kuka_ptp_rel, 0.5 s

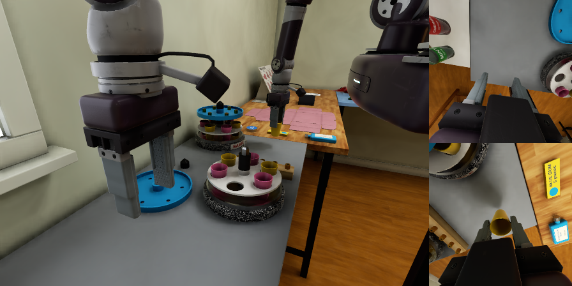R joints 32 33 48 89 0 10 -18, 341 -366 107, 0 0 -100, -25 -97 0, 44. L joints 25 31 20 108 0 20 -26, 383 338 212, 0 0 -100, -1 -100 0, 55. Torso joints 866. Base. Camera 209 515 370, 39 -84 -38, -91 -42 -1

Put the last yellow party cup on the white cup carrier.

R: PTP_REL {A1 -11.24, A2 -18.89, A3 -2.73, A4 15.04, A5 -0.95, A6 6.67, A7 10.16}
R: GRIP(41.9)
L: PTP_REL {A1 -0.03, A2 0.02, A3 -0.01, A4 -0.03, A5 -0.03, A6 0.03, A7 0.06}
